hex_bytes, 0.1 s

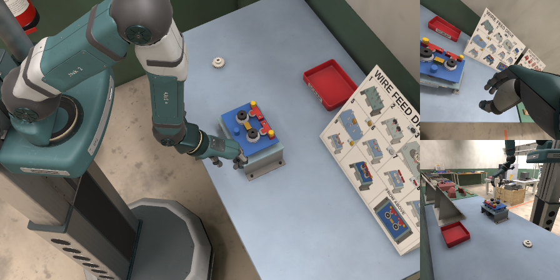R -85 1084 555, 0 100 0, 100 0 -4, 27, tips 15 26 124, 24 68 125, 6 68 125. Base. Camera 2138, -10 86 50, 99 12 0

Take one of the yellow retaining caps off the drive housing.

800800800800800800B7F800800800800800800800800800912800803
